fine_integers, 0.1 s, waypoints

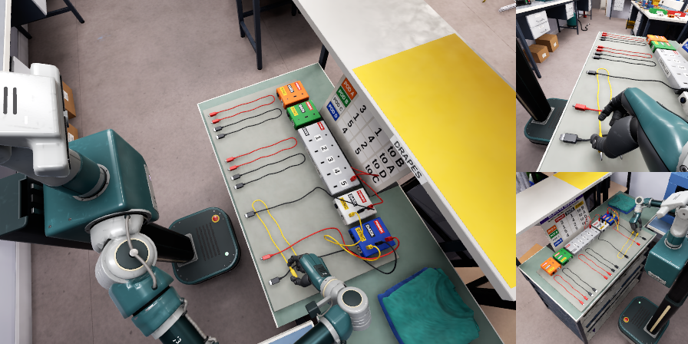R 395 -316 899, -50 9 -86, 18 98 0, 15, tips 15 26 124, 15 67 125, 6 43 74, -10 40 66, -22 39 59. Base. Camera 334 -294 1723, 9 37 -92, 93 -36 -5
39464,-31579,89903,-2376,-25966,-637,1455,1497,2585,12415,1542,6730,12539,612,4348,7423,-994,4037,6609,-2158,3902,5941,0,0,0

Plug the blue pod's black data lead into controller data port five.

38032,-32642,88714,-1531,-25329,-489,1442,1511,2545,12416,1527,6734,12535,577,4289,7380,-1005,4064,6466,-2125,3924,6001,27,-13,-2
